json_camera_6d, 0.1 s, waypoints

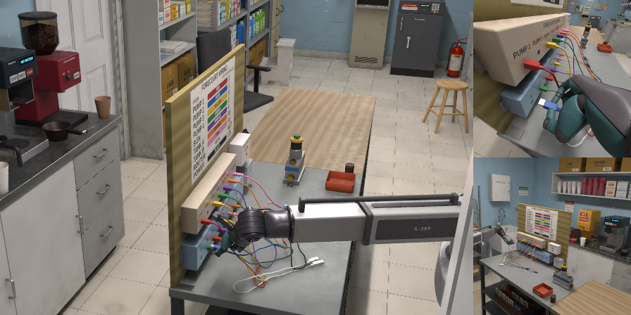R -52 276 1651, -54 72 43, 28 -32 90, 0, tips 17 36 104, 20 59 104, 7 33 70, -8 29 63, -17 31 56. Base. Camera 1028, 2 -92 -40
{"arm": {"position": [-0.052, 0.276, 1.651], "rotation": [-0.791, -0.611, 0.025, 0.279, -0.323, 0.904], "gripper": 0.000, "thumb": [0.017, 0.036, 0.104], "index": [0.020, 0.059, 0.104], "middle": [0.007, 0.033, 0.070], "ring": [-0.008, 0.029, 0.063], "little": [-0.017, 0.031, 0.056]}, "base": [0.000, 0.000, 0.000]}

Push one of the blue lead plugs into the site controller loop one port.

{"arm": {"position": [-0.066, 0.306, 1.684], "rotation": [-0.808, -0.583, 0.083, 0.328, -0.330, 0.885], "gripper": 0.000, "thumb": [0.020, 0.055, 0.091], "index": [0.024, 0.040, 0.090], "middle": [0.007, 0.033, 0.069], "ring": [-0.008, 0.029, 0.062], "little": [-0.017, 0.031, 0.057]}, "base": [0.000, 0.000, 0.000]}
